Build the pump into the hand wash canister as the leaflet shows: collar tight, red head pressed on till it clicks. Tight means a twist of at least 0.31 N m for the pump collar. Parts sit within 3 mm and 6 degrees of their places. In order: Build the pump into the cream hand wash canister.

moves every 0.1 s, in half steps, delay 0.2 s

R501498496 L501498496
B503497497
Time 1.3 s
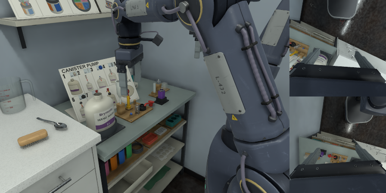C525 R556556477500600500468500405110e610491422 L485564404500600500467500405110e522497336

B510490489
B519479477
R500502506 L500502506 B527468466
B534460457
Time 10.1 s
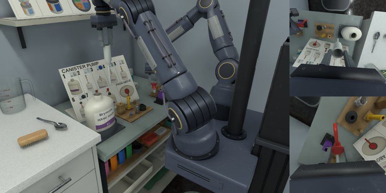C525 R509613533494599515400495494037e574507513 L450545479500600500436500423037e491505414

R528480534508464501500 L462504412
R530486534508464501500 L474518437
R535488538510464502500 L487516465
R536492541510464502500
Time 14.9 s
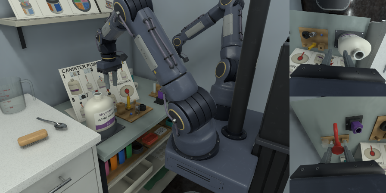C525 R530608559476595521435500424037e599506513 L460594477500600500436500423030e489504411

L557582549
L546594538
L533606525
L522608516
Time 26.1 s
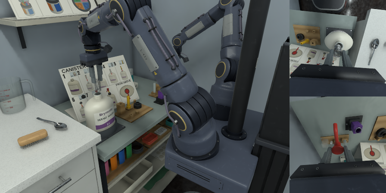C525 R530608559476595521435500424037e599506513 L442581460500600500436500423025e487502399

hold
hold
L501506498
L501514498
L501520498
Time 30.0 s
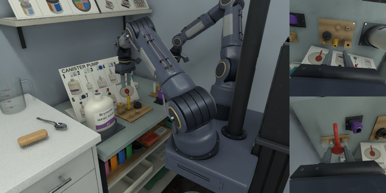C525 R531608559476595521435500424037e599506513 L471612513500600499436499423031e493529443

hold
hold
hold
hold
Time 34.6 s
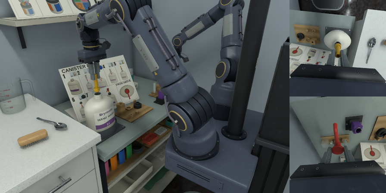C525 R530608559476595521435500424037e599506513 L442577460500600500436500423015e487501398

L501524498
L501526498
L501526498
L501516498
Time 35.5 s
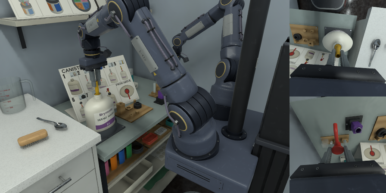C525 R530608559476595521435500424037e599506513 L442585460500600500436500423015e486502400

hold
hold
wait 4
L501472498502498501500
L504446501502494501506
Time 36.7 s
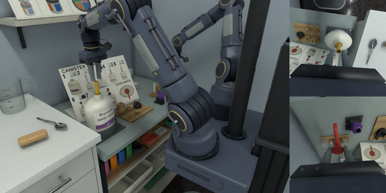C525 R530608559476595521435500424037e599506513 L443576463500600500443500418024e488501400

L556504574501462498500
L554508573501460498505
L553512571500460500500
L550516567500462500505
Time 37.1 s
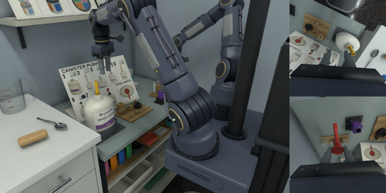C525 R530608559476595521435500424037e599506513 L453574477500600500468500405044e492502411

L547520564502462501500
L546524561502460501505
L543526556502460501500
L540528553500462500505
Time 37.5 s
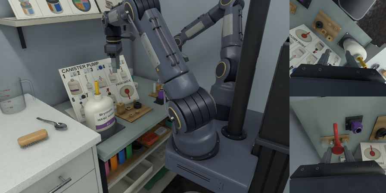C525 R530608559476595521435500424037e599506513 L463578491500600500496500400054e497506422

L536532547500462500500
L535536545503460499504
L532540541502460501500
L530544539500460500500
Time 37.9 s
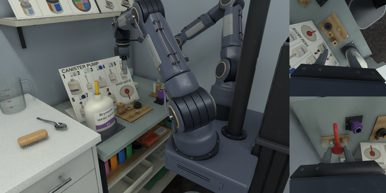C525 R531608559476595521435500424037e599506513 L472585502500600499523500403064e501511431

L529546536500462500500
L524548532502462501500
L522552527502462501500
L521558525503462499500
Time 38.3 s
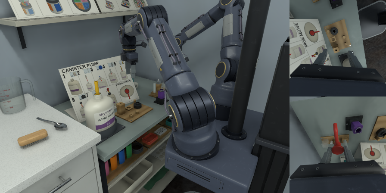C525 R531608559476595521435500424037e599506513 L477594511500600499550500413063e504517440

L516560521502462501500
L517564519500460500500
L515568516500460500500
L510570512500460500500
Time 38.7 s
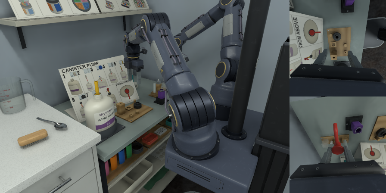C525 R530608559476595521435500424037e599506513 L481606516500600500572500430063e507524446

L508574507502462501500
L506576507502462501500
L504572501502468501500
L502560501500478500500
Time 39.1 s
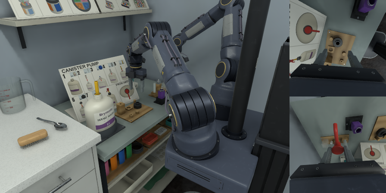C525 R531608559476595521435500424037e599506513 L483622519500600500588500453063e509532452

L499538497500488500500
hold
hold
hold
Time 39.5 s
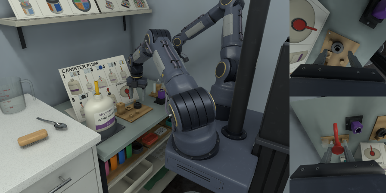C525 R530608559476595521435500424037e599506513 L484632519500600500594500466063e509537454

L501520496
L501544496500498500500
L501554496
L501546498503498499500
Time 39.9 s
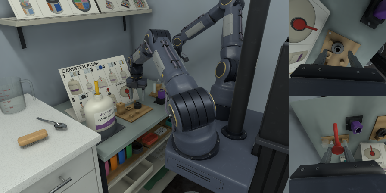C525 R531608559476595521435500424037e599506513 L484635519500600500594500466063e509539455

L501528498503498499500
hold
hold
L499496497500500500478
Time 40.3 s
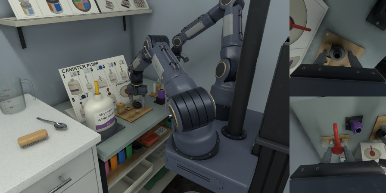C525 R530608559476595521435500424037e599506513 L484643519500600500595500468063e508543457

hold
hold
hold
hold
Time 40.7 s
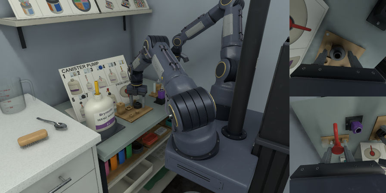C525 R531608559476595521435500424037e599506513 L484643519500600500595500468063e508543457

hold
hold
hold
L501468498500496500500
L501434498500490500500
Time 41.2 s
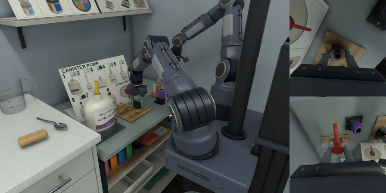C525 R531608559476595521435500424037e599506513 L484643519500600500595500468047e508543457

L500404496502482501500
L499394491500474500500
L496388488500470500500
L489386483500468500500
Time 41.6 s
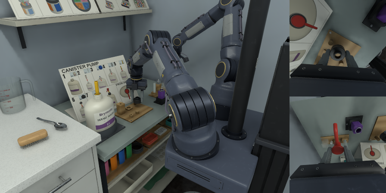C525 R531608559476595521435500424037e599506513 L483629519500600501597500476047e510533453

L486392476498468499500
L480392467498466499500
L473396458500466500500
L467400450500464500500
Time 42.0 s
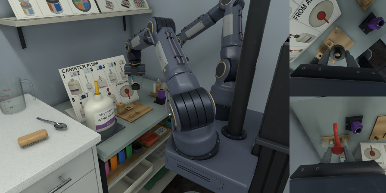C525 R531608559476595521435500424037e599506513 L481607516500600500600500499047e512522446

L460410441500462500500
L456422433498462499500
L449432424498464499500
L444444420500464500500
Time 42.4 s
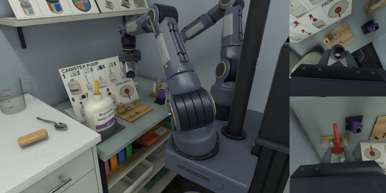C525 R531608559476595521435500424037e599506513 L474587505500600501597500526047e511511436

L439454411500464500500e495466456
L438464409500466500500e504474467
L439472410498468499500e506482477
L436480406497468501500e504488482
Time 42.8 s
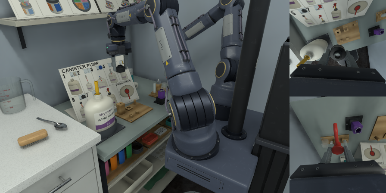C525 R530608559476595521435500424037e599506513 L462576489500600501587499549047e510504427

L435488404499472502500e495488479
L436498406500474500500e486490476
L447508419500478500500e483496483
L462518441500482500500e492506504
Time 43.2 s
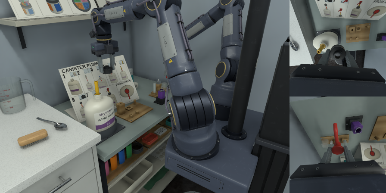C525 R531608559476595521435500424037e599506513 L449573470500600500574500567047e510501422

L479514469e500506511
L494506487
hold
hold
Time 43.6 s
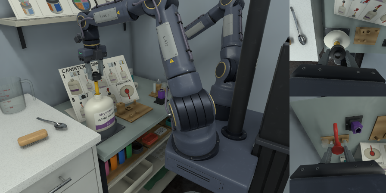C525 R530608559476595521435500424037e599506513 L442575461500600501567499574047e509501422

L499514497
L500528496
L500534496
L501526496
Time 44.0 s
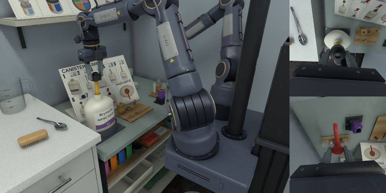C525 R531608559476595521435500424037e599506513 L442578460500600500567500574047e508502423

L501522498
L501524498
L501532498
L501542496
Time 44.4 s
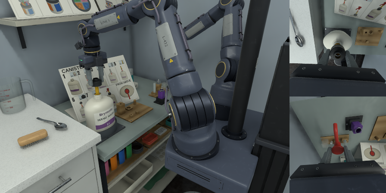C525 R531608559476595521435500424037e599506513 L442583460500600500567500574047e508503424

L501542496
L501536498
L501528498
L499522497
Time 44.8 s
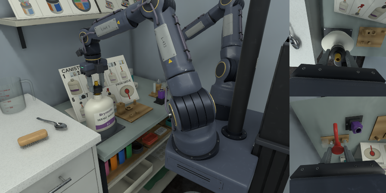C525 R530608559476595521435500424037e599506513 L442592460500600500567500574047e507505426

L499514497
hold
L499504497
hold
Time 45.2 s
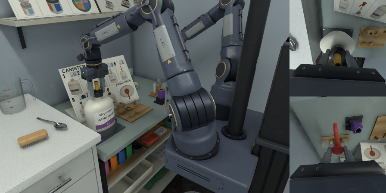C525 R531608559476595521435500424037e599506514 L442595460500600500567500574047e506505427

L499504497500502500500
L499504497500516500500
L499504497500536500500
L499506497500570500500
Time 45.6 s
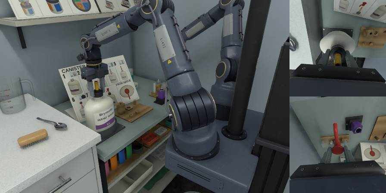C525 R531608559476595521435500424037e599506514 L442595460500600500568500573047e506505427

L499504497499598502500
L499504497499612502500
L499504497499616502500
L499504497501618503500
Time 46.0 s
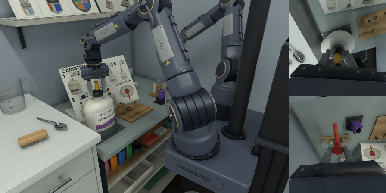C525 R531608559476595521435500424037e599506514 L442595460500600500596500529047e502504422

L501504498502616501500
L501504498501616503500
L501504498501618503500
L501504498499616502500
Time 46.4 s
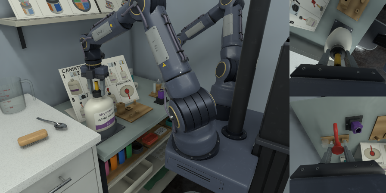C525 R530608559476595521435500424037e599506514 L442595460500600500586500450047e496502415

L501502498500616500500
L501502498502618501500
L501502496502616501500
L501502496500616500500
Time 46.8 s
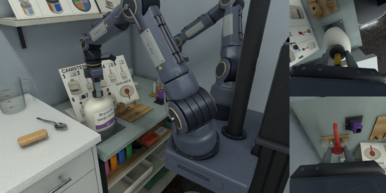C525 R530608559476595521435500424037e599506513 L442595460500600500522500403047e492502410

L501502496500616500500
L501502496500618500500
L501502496500616500500
L501500496500616500500
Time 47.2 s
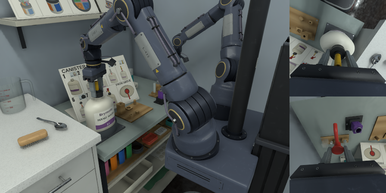C525 R530608559476595521435500424037e599506513 L442596460500600500444500417047e487503405

L501500496500616500500
L500500496500618500500
L500500496500618500500
L500500496499616502500
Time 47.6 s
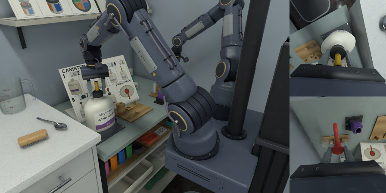C525 R530608559476595521435500424037e599506513 L442596461500600500401500484047e482505401

L500500496499616502500
L500500496500616500500
L500500496502614501500
L500498496501614503500
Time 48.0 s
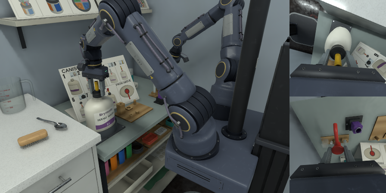C525 R531608559476595521435500424037e599506513 L442596461500600500421500561047e478507397

L500498496499616502500
L499498497500616500500
L499498497502616501500
L499498497502616501500
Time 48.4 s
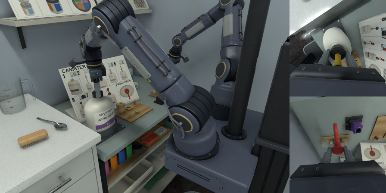C525 R530608559476595521435500424037e599506513 L442596460500600500490500600047e474509394

L499498497501610503500
L499498497502588501500
L499498497502558501500
L499498497500530500500
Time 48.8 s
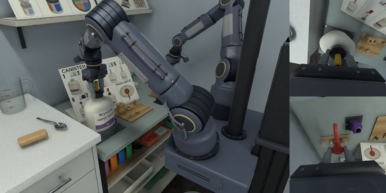C525 R530608559476595521435500424037e599506513 L442596460500600500564500577047e471512391

hold
hold
L500498500500498500510
hold
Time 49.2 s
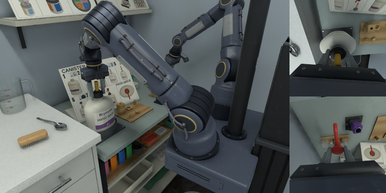C525 R531608559476595521435500424037e599506513 L442596460500600500577500564047e470513391

hold
L501498498502500501500
L501498498
hold
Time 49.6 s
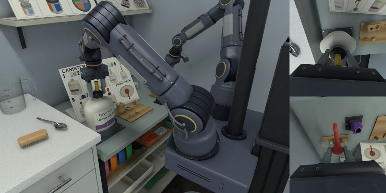C525 R530608559476595521435500424037e599506513 L442596460500600500577500564057e470513391

L501498498500492500500
L501498498500454500500
L501498498500414500500
L503498499500392500500
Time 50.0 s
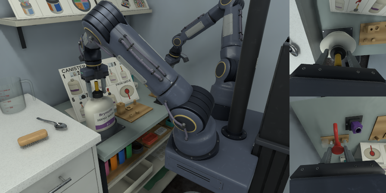C525 R530608559476595521435500424037e599506513 L442596460500600500569500573057e471512391

L503500499500384500500
L501500498500384500500
L501500498500386500500
L501498498500386500500
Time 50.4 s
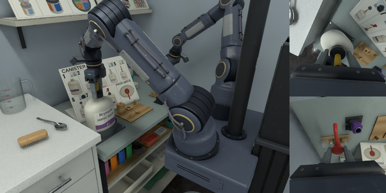C525 R530608559476595521435500424037e599506513 L442596460500600500498500600057e474509394

L501498498501386498500
L501498498502388501500
L501498498500386500500
L501498496500386500500
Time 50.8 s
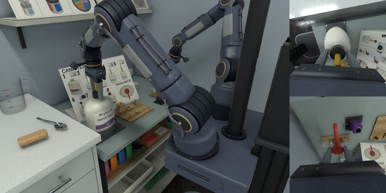C525 R530608559476595521435500424037e599506513 L442596460500600500426500568057e478507397

L501498496501388498500
L501498498500388500500
L501500498500384500500e525492526
L503500499500386500500
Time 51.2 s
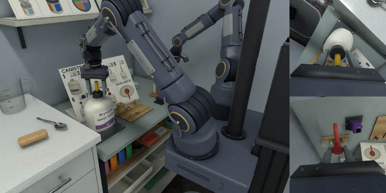C525 R530608559476595521435500424037e599506513 L442596460500600500400500493057e482505401

L503498499501388498500
L501498498500388500500
L501500498500386500500
L501500498500386500500
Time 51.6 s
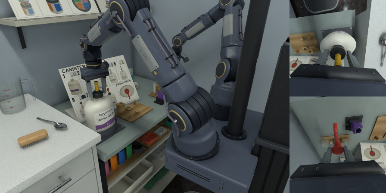C525 R530608559476595521435500424037e599506513 L442596460500600500436500423057e487503405

L501498498502386501500
L501498498502388501500
L501498496501384498500
L501500496501386498500
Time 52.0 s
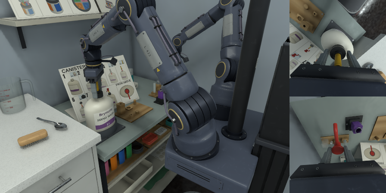C525 R530608559476595521435500424037e599506513 L442596460499600500511500401057e492502410

L501500498500388500500
L501500498500390500500
L501498498500388500500
L501498498500386500500
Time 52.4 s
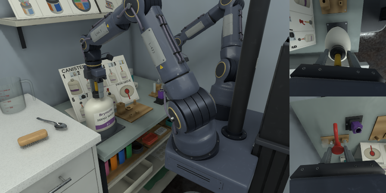C525 R530608559476595521435500424037e599506513 L442596460500600500579500439057e496503415

L501498498500388500500
L501498498500386500500
L501500496500386500500
L501500496500388500500
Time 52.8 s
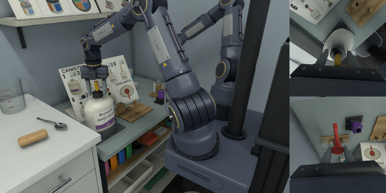C525 R530608559476595521435500424037e599506513 L442596460500600500599500516057e501504421

L501500496502394501500
L501498498502432501500
hold
L501498498500496500500
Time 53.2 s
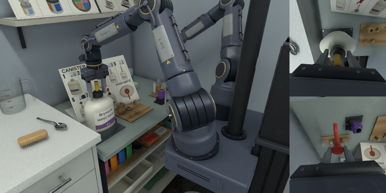C525 R531608559476595521435500424037e599506513 L442596460500600501566500575057e506505427

L501500498500500500486
hold
hold
hold
hold
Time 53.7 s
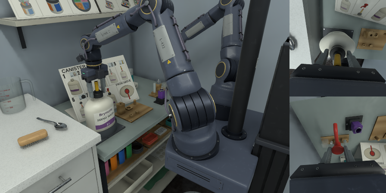C525 R530608559476595521435500424037e599506513 L442596460500600500564500576047e506505427

hold
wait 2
L501500496500518500500
L501502496500538500500
L501502496500570500500
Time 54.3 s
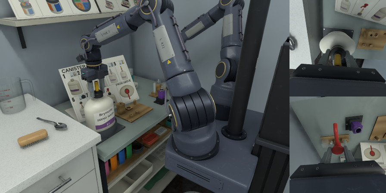C525 R530608559476595521435500424037e599506513 L442596460500600501567500574046e506505427

L501502496500596500500
L501502496500610500500
L501502496500614500500
L501502496499614502500
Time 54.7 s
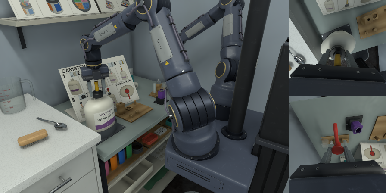C525 R531608559476595521435500424037e599506513 L442596460500600501598500522046e501504421

L500502496499616502500
L499502497499614502500
L499502497500612500500
L499500497500614500500
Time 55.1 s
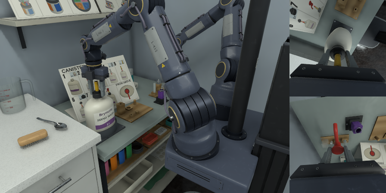C525 R531608559476595521435500424037e599506513 L442596460500600500584500445046e496503415

L499500497502616501500
L499500497502612501500
L499500497501614503500
L499500497501614503500
